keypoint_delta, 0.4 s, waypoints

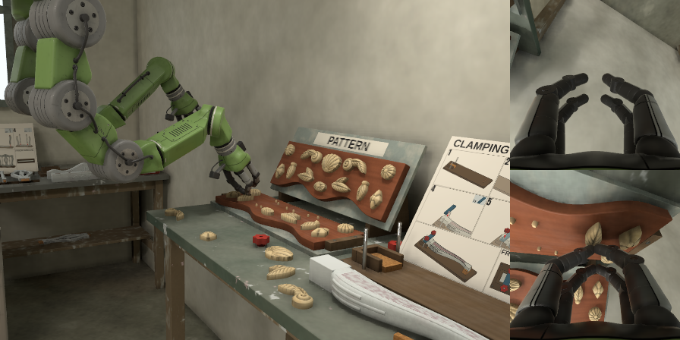R -13 302 1431, 40 80 44, -73 0 68, 0, tips 17 -6 146, 18 6 145, -18 6 146, -18 -4 146. L -185 165 1704, 46 79 40, -78 14 61, 19, tips 19 17 147, 18 -18 147, -18 -18 147, -18 17 147. Base. Camera 371, 0 17 99, 100 -2 0

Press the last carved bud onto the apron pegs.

R499493498498502498498502498t501496498i500501498m500500497r500499497 L503501502496501502503500496t500501500i500500500m500500500r500500500 B500500500
